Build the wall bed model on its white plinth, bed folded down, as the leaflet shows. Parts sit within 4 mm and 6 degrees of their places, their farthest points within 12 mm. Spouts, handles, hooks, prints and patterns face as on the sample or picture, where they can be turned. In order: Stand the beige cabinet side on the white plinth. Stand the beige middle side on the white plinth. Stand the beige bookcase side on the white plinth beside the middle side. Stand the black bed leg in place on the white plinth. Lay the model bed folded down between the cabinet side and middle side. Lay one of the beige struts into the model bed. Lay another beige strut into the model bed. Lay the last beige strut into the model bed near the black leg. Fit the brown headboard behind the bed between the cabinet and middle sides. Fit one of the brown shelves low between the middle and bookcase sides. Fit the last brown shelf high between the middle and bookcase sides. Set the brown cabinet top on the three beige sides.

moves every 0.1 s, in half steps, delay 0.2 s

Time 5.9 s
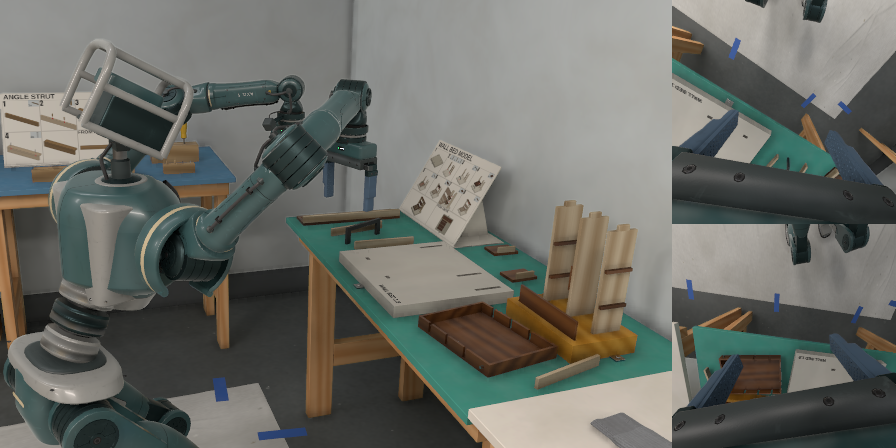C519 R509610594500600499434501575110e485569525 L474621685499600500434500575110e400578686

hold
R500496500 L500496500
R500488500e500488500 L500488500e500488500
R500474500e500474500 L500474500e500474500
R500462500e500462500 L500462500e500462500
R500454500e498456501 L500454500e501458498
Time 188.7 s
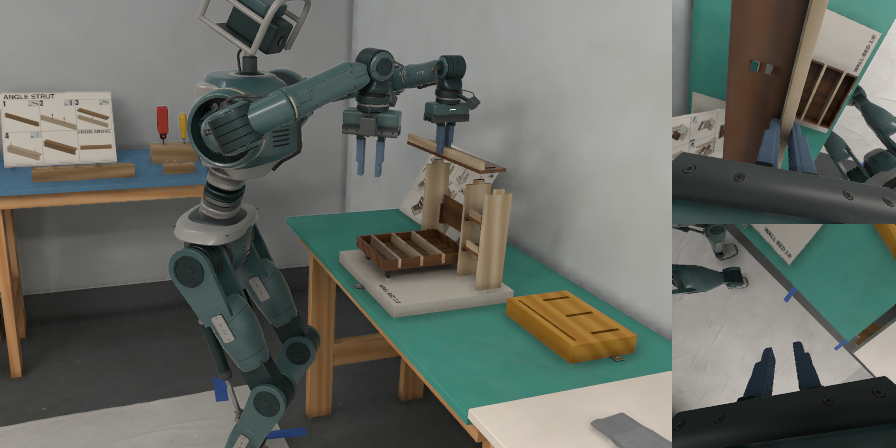C519 R519595594500600499597500476024e456566564 L574606698499600501409499458012e540568765

L517518468499508498500
L510520484
L503516497
L501508502
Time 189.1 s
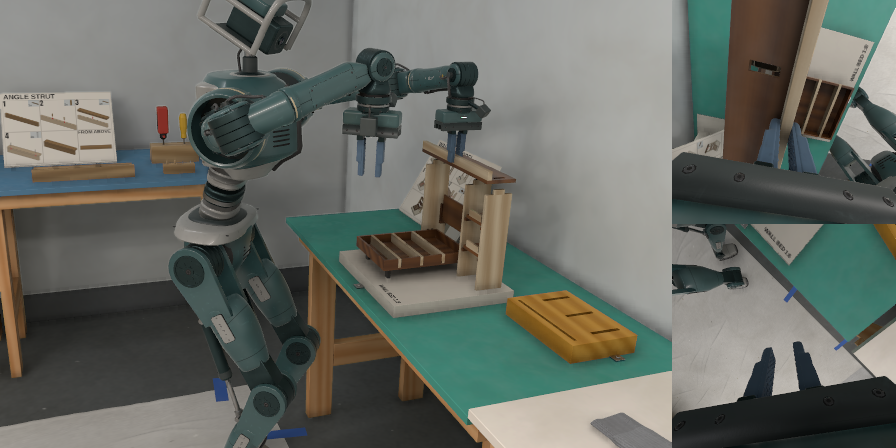C519 R519595594500600499597500476024e456566564 L579610688499600501406500466012e542568751

L501502502
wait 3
L501500502
hold
L501504502
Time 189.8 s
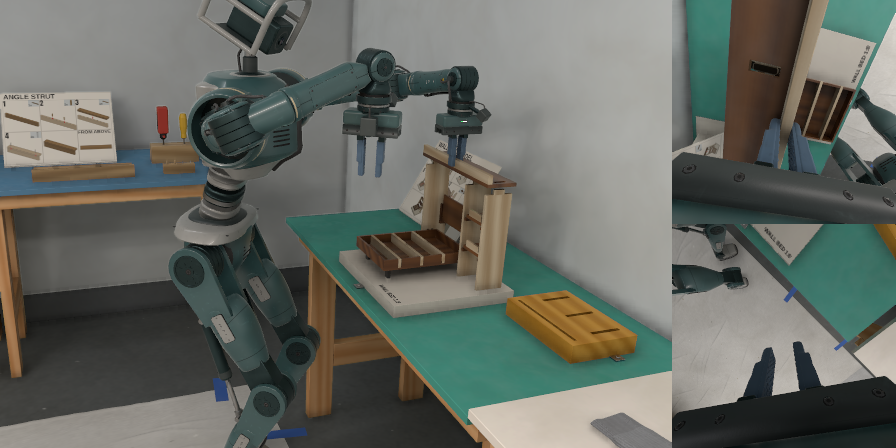C519 R519595594499600499597500476024e456566564 L579611688500600501406500466012e542570751

L501506502
L500508500
L500508500
L500510500
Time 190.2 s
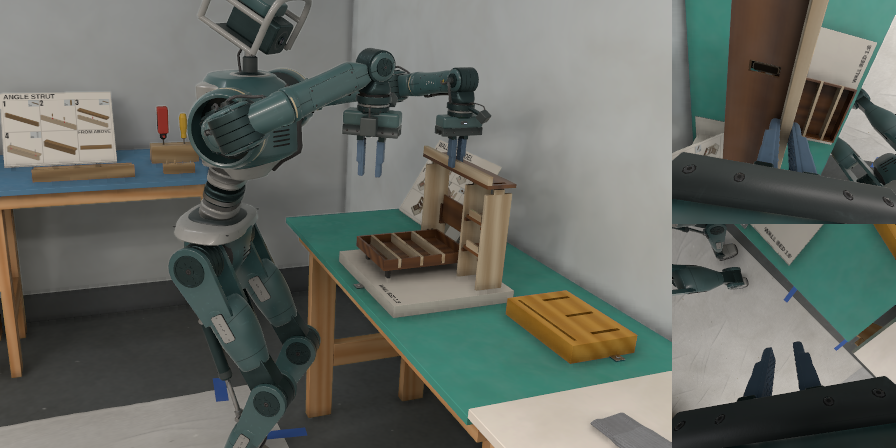C519 R519595594499600499597500476024e456566564 L579613688499600501406500466012e542570752

L502510499
L500510500
L500512500
L501514502
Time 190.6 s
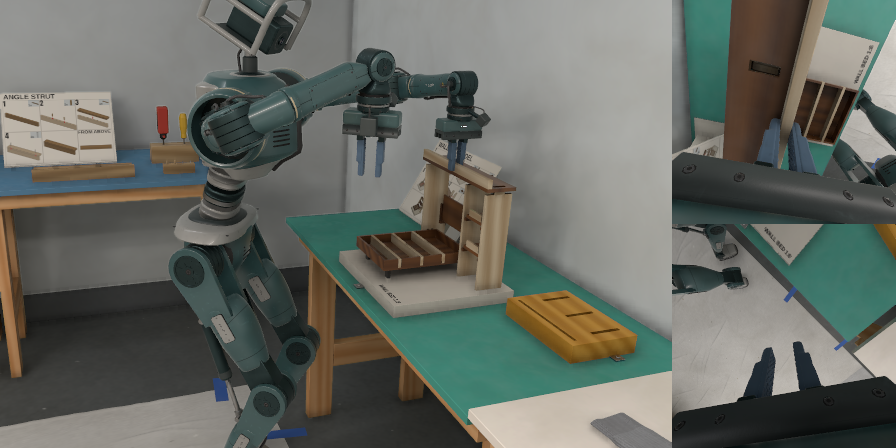C519 R519595594500600499597500476024e456566564 L579614688500600501406500466012e542571752

L500516500
L500514500
L500512500
hold
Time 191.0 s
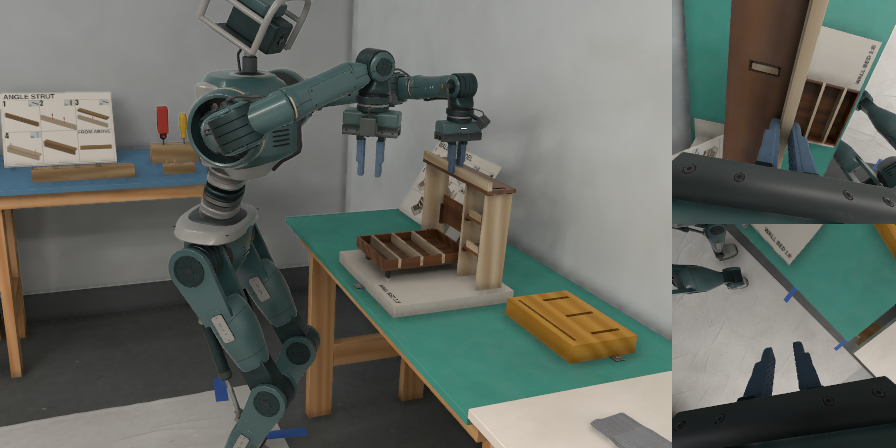C519 R519595594500600499597500476024e456566564 L579616688501600501406501466012e542572752

L500508500
hold
hold
L500512500
L500514500
L500516500
L500520500
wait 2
L500516500
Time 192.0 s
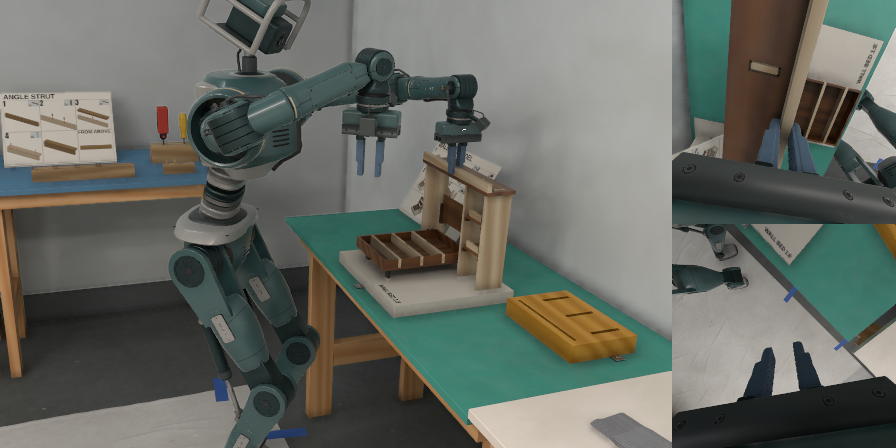C519 R519595594500600499597500476024e456566564 L579617688500600502406501466012e542572752

L500512500
L500506500
L500502500
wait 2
L500506500
L500510500
L500516500
L500524500
L500528500
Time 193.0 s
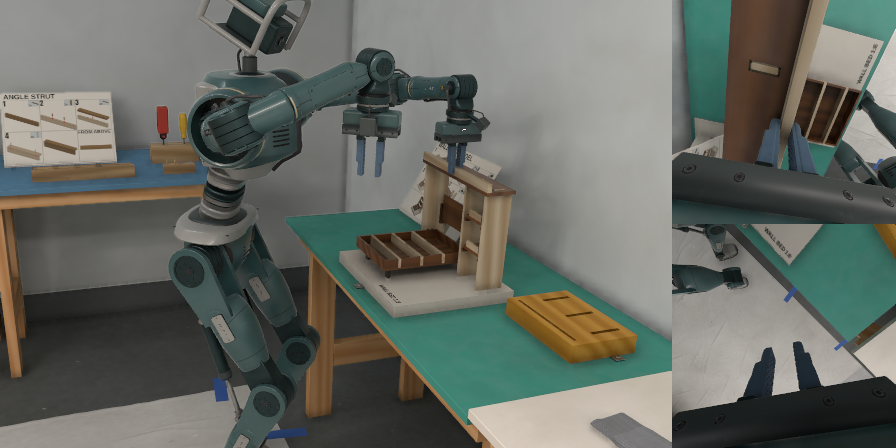C519 R519595594500600499597500476024e456566564 L579617688500600502406501466012e542572752

L502532499
hold
L502530499
L500524500
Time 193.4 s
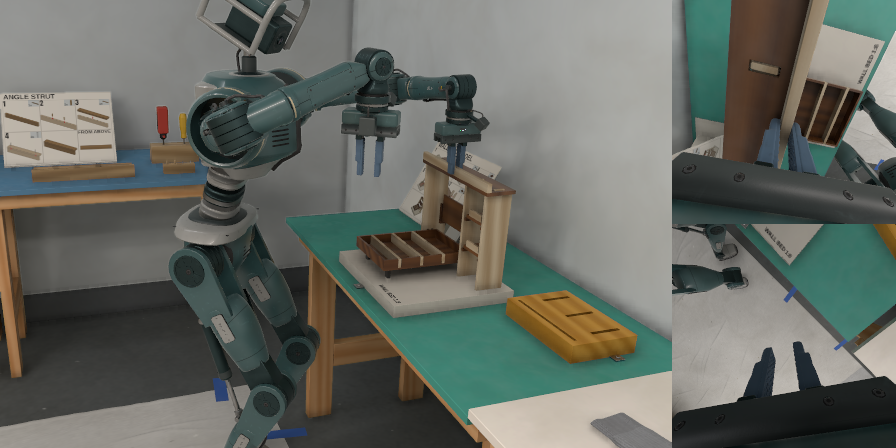C519 R519595594500600499597500476024e456566564 L579617688501600502406502466012e542572752

L500516500
L501510502
L501504502
L500502500
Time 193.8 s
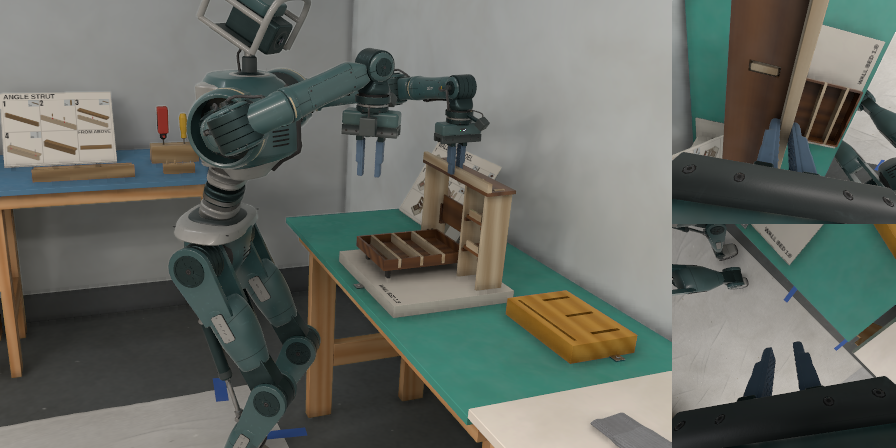C519 R519595594500600499597500476024e456566564 L579617688501600502406502466012e542572752

L500502500
hold
hold
L500498500500500500500
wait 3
L500500500500500500519
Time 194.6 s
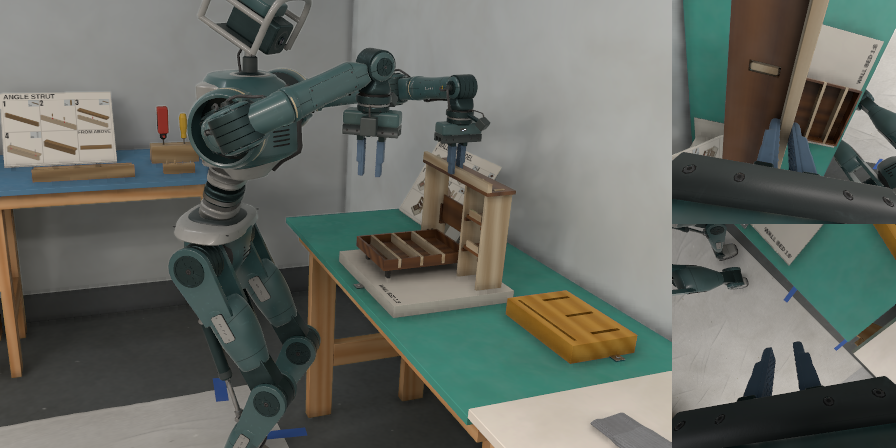C519 R519595594500600499597500476024e456566564 L579617688500600502406501466012e542572752

hold
hold
hold
hold
hold
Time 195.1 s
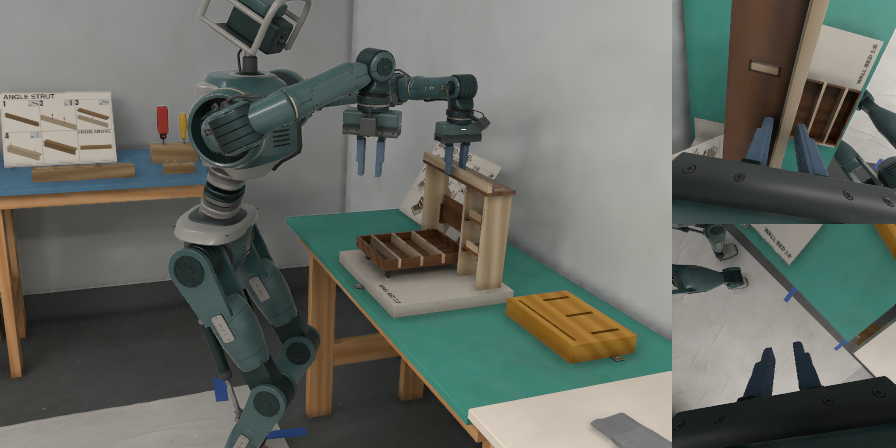C519 R519595594500600499597500476024e456566564 L579616688500600502406501466031e542572752

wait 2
L500494500498500501500
L499486502499500502500
L497476509
L491468519
L481466541
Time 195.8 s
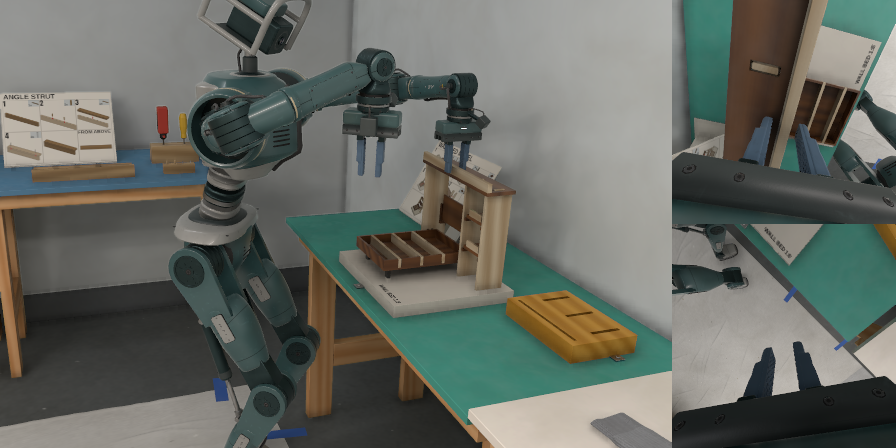C519 R519595594500600499597500476024e456566564 L579615688500600501406500466031e542572752

L471468563500500500524
L463478585
L456486601e473494609
L450496610e460486615
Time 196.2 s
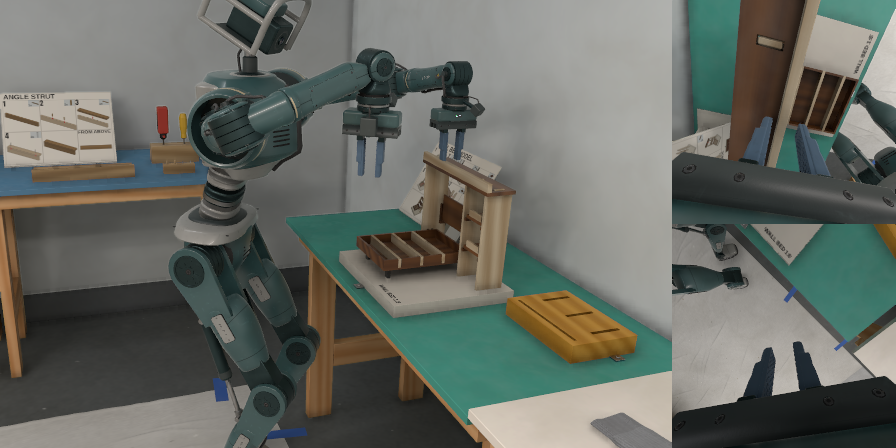C519 R519595594500600499597500476024e456566564 L575608698500600501406500466036e540569766

L448500610
L446504611
L446508611
L446508611
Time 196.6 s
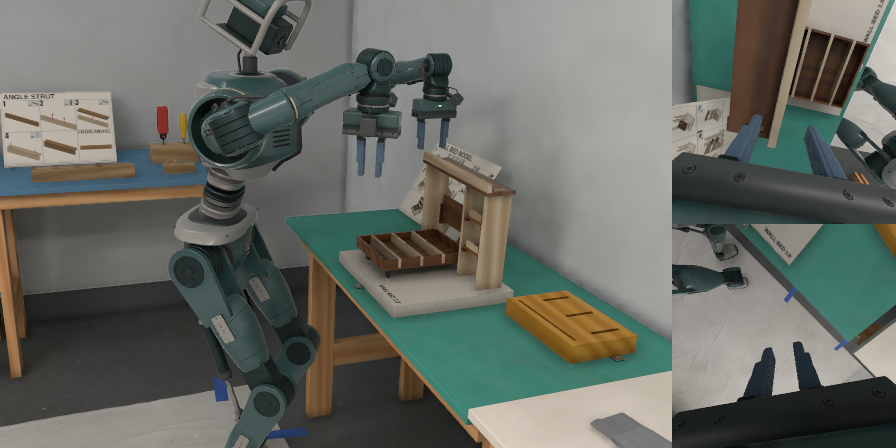C519 R519595594499600499597500476024e456567564 L564607721500600501406500466055e531569790

L446508609
L444506609
L444504609
L444498609
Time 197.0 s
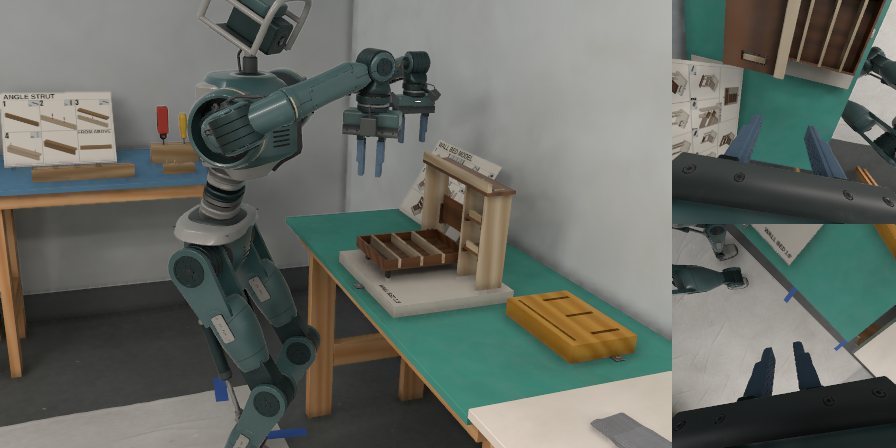C519 R519595594500600499597500476024e456566564 L555608742500600500406500466055e519572805

L446492604
L451490592
L459488577
L469490556
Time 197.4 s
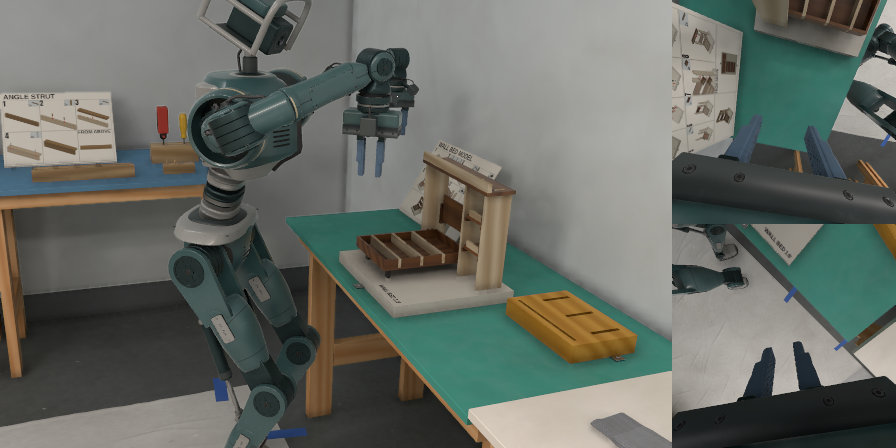C519 R519595594500600499597500476024e456566564 L543608765499600500406500466055e499577820

L481494535
L493498517
hold
L500500500
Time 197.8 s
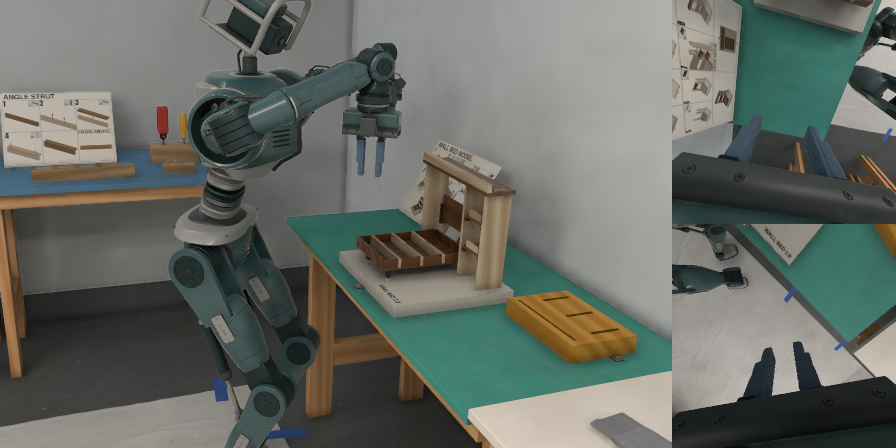C519 R519595594500600499597500476024e456566564 L536605777499600500406499466055e486580825

L500500500
hold
hold
L500500500
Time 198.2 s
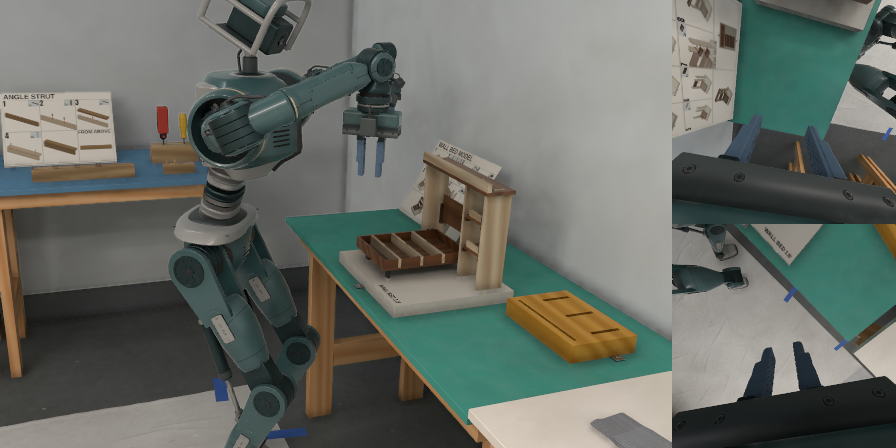C519 R519595594500600499597500476024e456566564 L536605778499600501406499466055e486580825

hold
hold
hold
hold
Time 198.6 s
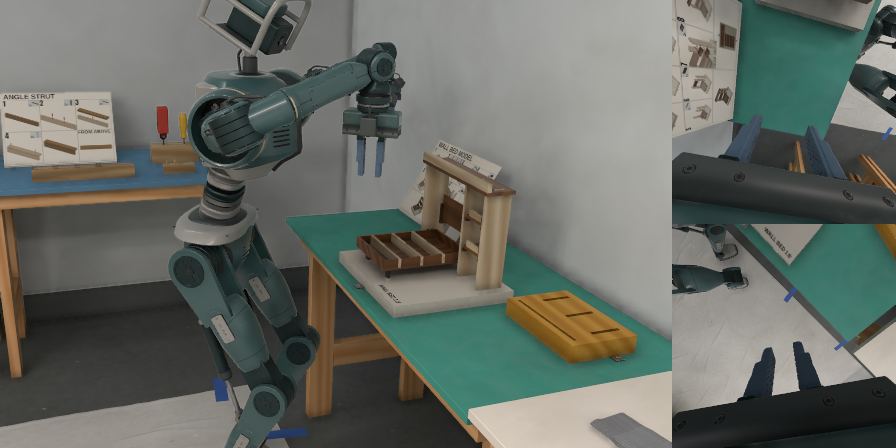C519 R519595594500600499597500476024e456566564 L536605778499600501406499466055e486580825

done
